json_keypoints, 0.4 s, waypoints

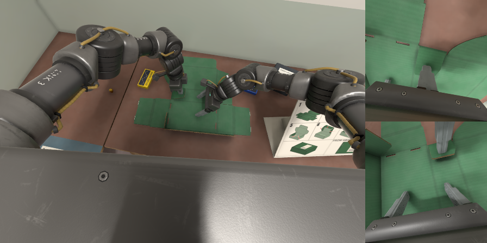R 519 -48 18, 2 56 -83, 100 -4 0, 90. L 580 44 38, 0 -16 -99, 100 -5 0, 0. Base. Camera 105 3 743, 41 3 -91, 6 -100 0
{"right": {"points": [516.3, -115.3, 117.7, 464.2, -46.4, 18.0, 573.7, -50.6, 18.1]}, "left": {"points": [580.5, 62.8, 156.1, 590.1, 43.6, 37.6, 570.1, 44.6, 37.5]}, "base": [0.0, 0.0, 0.000]}

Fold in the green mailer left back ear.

{"right": {"points": [516.4, -114.3, 108.6, 464.0, -46.3, 8.3, 573.9, -50.3, 8.6]}, "left": {"points": [583.9, 61.2, 136.7, 592.5, 36.8, 19.1, 572.5, 37.7, 19.1]}}
